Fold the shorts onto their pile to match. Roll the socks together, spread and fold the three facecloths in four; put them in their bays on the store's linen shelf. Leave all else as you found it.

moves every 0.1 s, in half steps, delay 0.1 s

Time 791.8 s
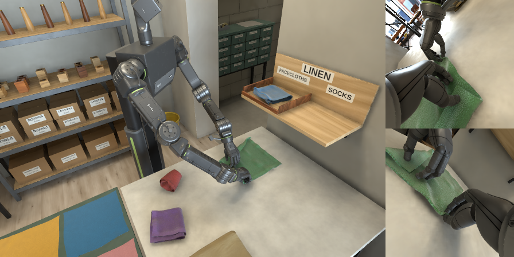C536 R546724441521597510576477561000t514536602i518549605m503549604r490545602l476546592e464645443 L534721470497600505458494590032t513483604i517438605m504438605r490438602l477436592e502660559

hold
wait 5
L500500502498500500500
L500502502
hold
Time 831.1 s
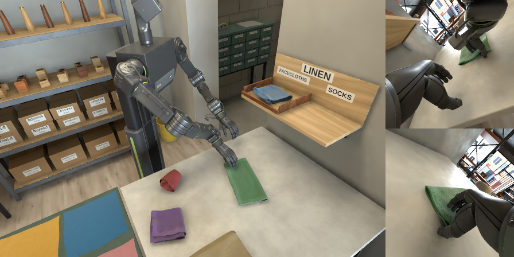C536 R536722473518598489569480430047t512510605i518569605m503569605r489570602l477572592e475637447 L540710513517596478440528575047t513491605i518431605m503431605r489430602l476429592e496659610

hold
R500502498498500500500t500503500i500498500m500499500r500495500l500496500
R501502496497500497500t501508499i500496500m500498499r500494500l500493500
R501502496495500495500t501511499i500494500m500497500
R501500496495500495500t501512499i500494500m500496500r500496500l500496499
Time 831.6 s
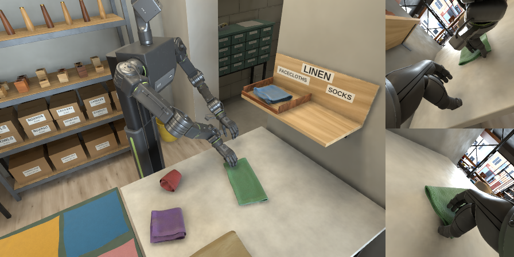C536 R536722472519597488568478430038t513516604i518566605m503567605r489565602l477566592e475638448 L540710513517596478440528575047t513491605i518431605m503431605r489430602l476429592e496659610

R501498496495500495500i500495500m500496500r500496500l500497500
R501500496495500495500t500508499i500494500m500495500r500495500l500496500
R501502496493500492500t500507498i500494499m500495499r500495500l500495500
Rt500506498i500495499m500495499r500495500l500495500
